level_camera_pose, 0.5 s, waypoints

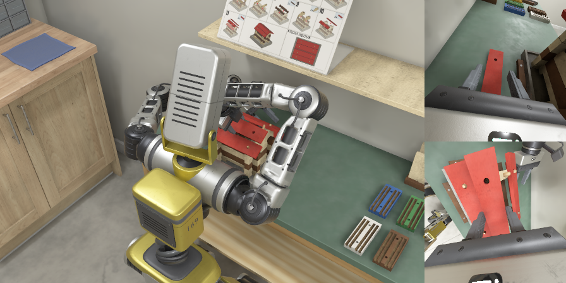R 37 994 1203, 31 87 39, 54 -50 68, 45. L 171 1149 1384, 67 51 -53, -62 0 -78, 56. Base. Camera 1198, -3 66 75, 100 4 0
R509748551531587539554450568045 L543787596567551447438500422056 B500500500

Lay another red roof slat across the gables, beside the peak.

R510750551530587540553450569035 L542791596568551447439500421056
